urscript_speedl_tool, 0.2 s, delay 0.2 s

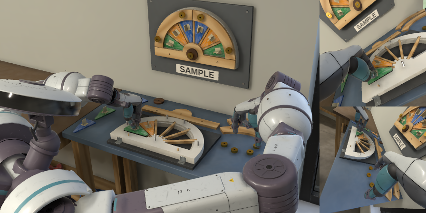R 263 805 1242, 0 100 1, -56 -1 83, 60, tips 21 3 154, 21 113 155, 9 54 93. L -139 846 1424, 7 99 10, -55 12 -83, 0, tips 22 -50 153, 25 -66 155, 9 -56 78. Camera 1755, -2 48 88, 100 5 0

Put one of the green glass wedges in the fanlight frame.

speedl(in_tool([0.000, 0.000, 0.000, 0.00, 0.00, 0.00]), a=5) # right
rq_move(126) # right
set_thumb([0.000, 0.000, 0.000]) # right
set_index([0.000, 0.000, 0.000]) # right
set_middle([0.000, 0.000, 0.000]) # right
speedl(in_tool([0.000, 0.005, 0.017, 0.00, 0.00, 0.00]), a=5) # left
rq_move(255) # left
set_thumb([0.000, 0.000, 0.000]) # left
set_index([0.000, 0.000, 0.000]) # left
set_middle([0.000, 0.000, 0.000]) # left
